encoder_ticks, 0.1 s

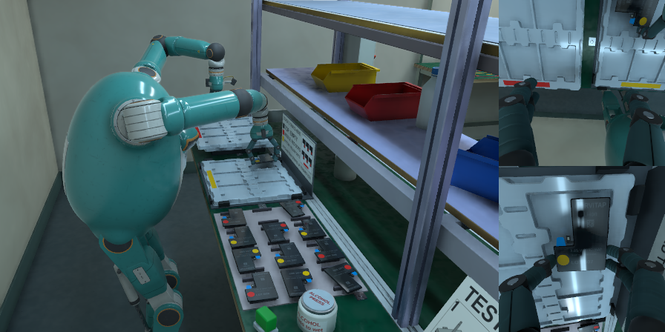R joints 108 -3 -94 46 98 -77 71, 478 161 47, 11 -8 -99, 99 -1 11, 71, tips 0 -46 145, 12 42 146, -12 42 146. L joints 82 100 -56 132 -71 90 -36, 315 318 211, 0 1 -100, 0 -100 -1, 126, tips 0 75 145, 12 -74 147, -12 -74 147. Torso joints 475. Base. Camera 48 -1344 709, 22 89 -40, 97 -23 1
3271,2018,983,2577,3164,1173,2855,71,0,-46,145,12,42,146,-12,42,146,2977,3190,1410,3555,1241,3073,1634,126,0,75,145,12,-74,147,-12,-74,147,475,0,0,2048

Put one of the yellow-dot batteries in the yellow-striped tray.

3259,2008,983,2564,3159,1182,2845,56,0,-36,145,12,35,146,-12,34,146,2977,3190,1410,3555,1241,3073,1634,126,0,75,146,12,-73,147,-12,-73,147,475,0,0,2048
